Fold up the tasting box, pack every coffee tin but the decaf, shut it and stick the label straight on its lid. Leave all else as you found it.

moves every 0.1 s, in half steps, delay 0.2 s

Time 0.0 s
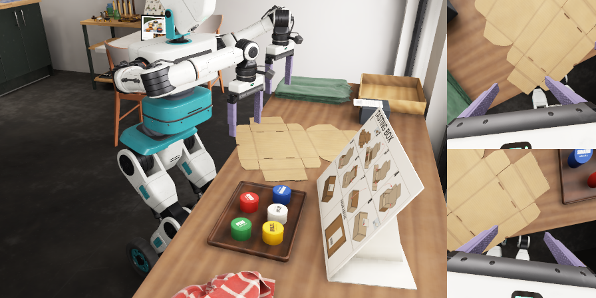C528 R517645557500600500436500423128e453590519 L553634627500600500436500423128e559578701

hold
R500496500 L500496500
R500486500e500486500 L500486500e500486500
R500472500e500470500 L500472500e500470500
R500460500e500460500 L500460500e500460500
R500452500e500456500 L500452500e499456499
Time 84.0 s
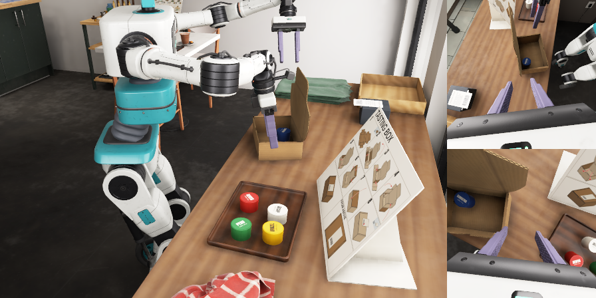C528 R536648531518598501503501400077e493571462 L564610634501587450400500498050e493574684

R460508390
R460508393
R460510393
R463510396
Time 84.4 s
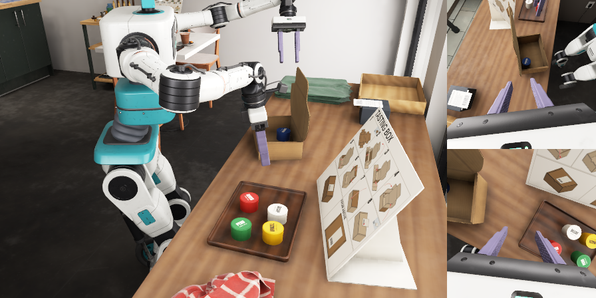C528 R527650507518598501503501400077e470573447 L564609633501587450400500498050e493574684

R466510409
R470512422
R476512438
R484508452
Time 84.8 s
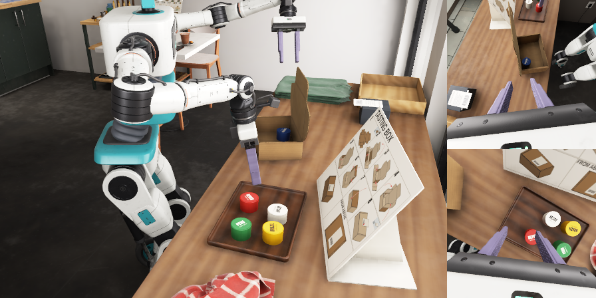C528 R520652486518598501503501400077e448575441 L564609633501587450400500498050e493574684

R493504474
hold
R500500500
hold
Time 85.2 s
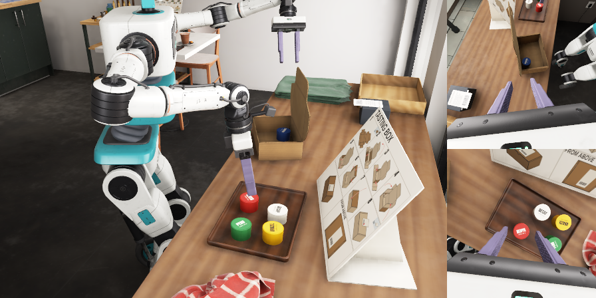C528 R517653480518598501503500400077e443575440 L564609634501587450400500498050e493574684

hold
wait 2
R497532500
R496562498
R497568497
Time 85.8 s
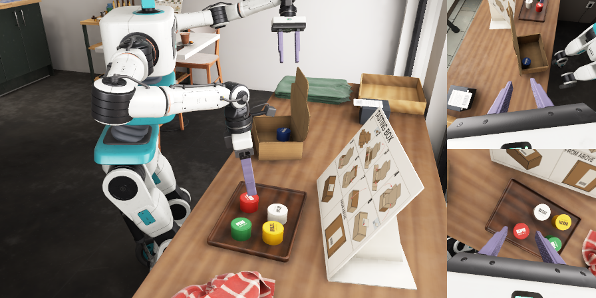C528 R517656480517599500502500400077e443575440 L564609634501587450400500498050e493574684

R499556499
R500532500
hold
hold
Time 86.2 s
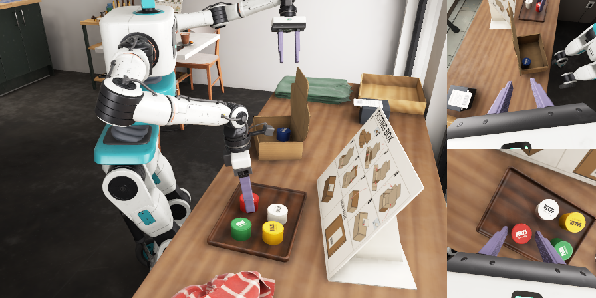C528 R517667480517599500502500400077e446575441 L564609633501587450400500498050e493574684

R500500500500500500460
R500500500500500500460
R500500500500500500460
hold
R500500500500500500460
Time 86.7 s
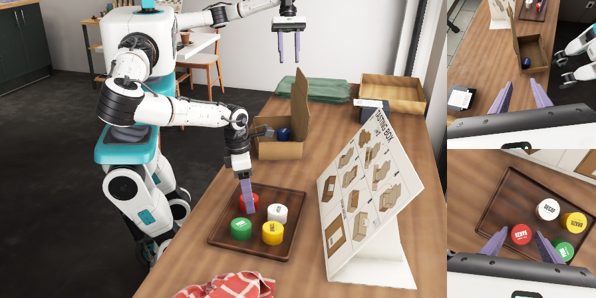C528 R517668480517598500502500400068e446575441 L564609634501587450400500498050e493574684

R500500500500500500490
R500496500500500500490
R500472500500500500490
R500446500
R500430500
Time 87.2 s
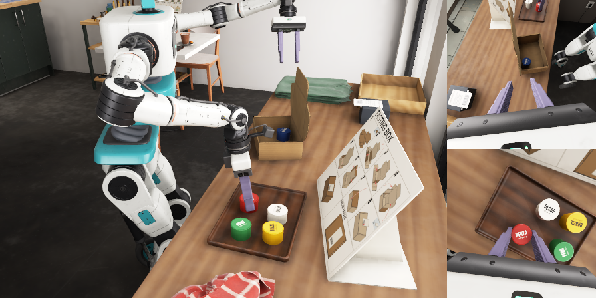C528 R517667480517599500502500400052e445575441 L564609633501587450400500498050e493574684

R500430500
R500458500
R500488500
hold
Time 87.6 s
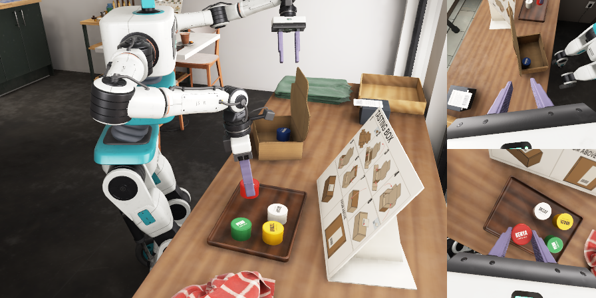C528 R517653480518598500502500400052e442574440 L564609634501587450400500498050e493574684

hold
hold
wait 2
R519492545
R538482590
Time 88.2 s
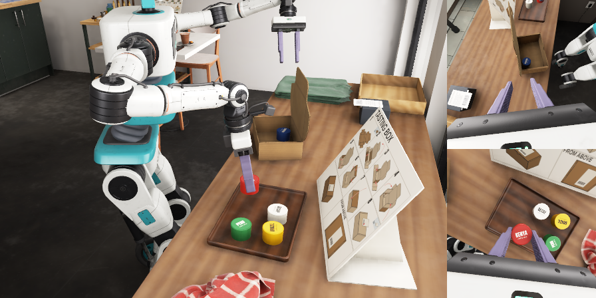C528 R517652480517598500502500400052e442574440 L564609633501587450400500498050e493574684

R549480607
R550480609
R547480608e618474544 Le501500501
R546480610e614470554
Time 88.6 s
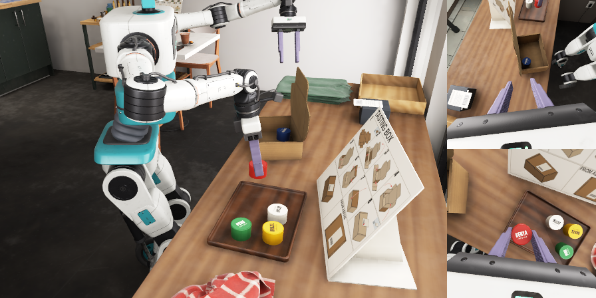C528 R526648501517599500502499400052e465575445 L564610634501587450400500498050e493574684

R548480610e606480563
R547484608e598484573
R551488607
R553494609
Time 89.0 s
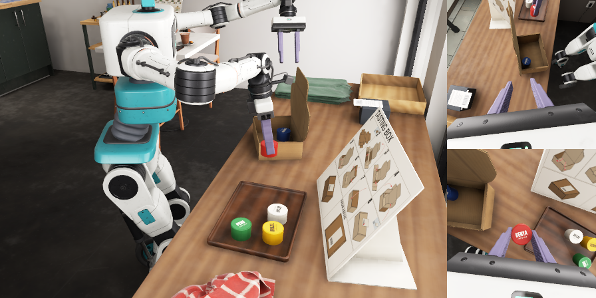C528 R537644525517599500502499400052e490569460 L564610634501587450400500498050e493574684

R556498609
R557502608
R556506606
R552512602e543508598
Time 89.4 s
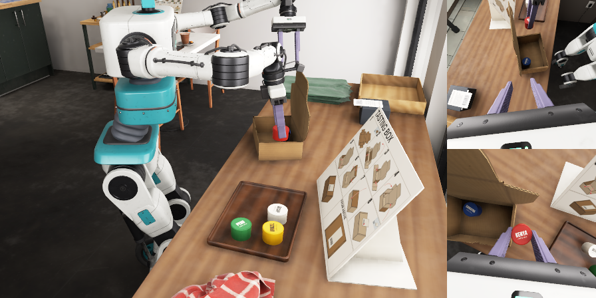C528 R547644546517599500502499400052e504569475 L564609634501587450400500498050e493574684

R535546577e528518575
R518580546 Le499496501
R508592520
R503582503
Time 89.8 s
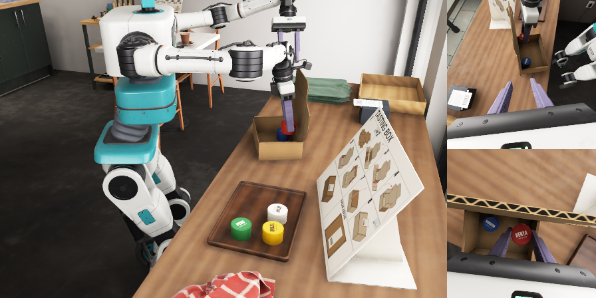C528 R556653566517599500502499400052e514574499 L564610634501587450400500498050e493574684

R500564497
R501544499501500499512
R500524500
hold
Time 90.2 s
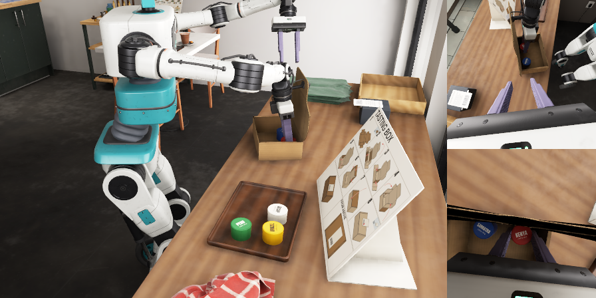C528 R557668567517598501502500400052e514582501 L564609633501587450400500498050e493573684

hold
hold
hold
hold
